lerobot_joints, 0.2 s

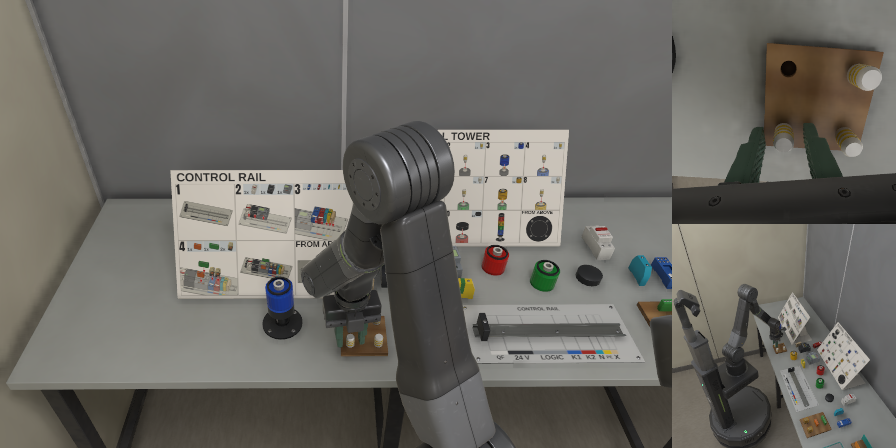R joints -6 34 110 0 36 23, 439 -22 34, 0 0 -100, -29 -96 0, 36. Torso joints 375. Base. Camera -155 313 918, 69 -35 -64, -45 -89 0
{"j1.pos": -6.4, "j2.pos": 34.3, "j3.pos": 109.7, "j4.pos": 0.3, "j5.pos": 35.8, "j6.pos": 23.1, "grip.pos": 33, "t1.pos": 375.3, "forward.pos": 0.0, "left.pos": 0.0, "turn_left.pos": 0.0}

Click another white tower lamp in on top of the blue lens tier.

{"j1.pos": -6.5, "j2.pos": 34.5, "j3.pos": 109.4, "j4.pos": 0.2, "j5.pos": 36.1, "j6.pos": 23.4, "grip.pos": 33, "t1.pos": 375.3, "forward.pos": 0.0, "left.pos": 0.0, "turn_left.pos": 0.0}
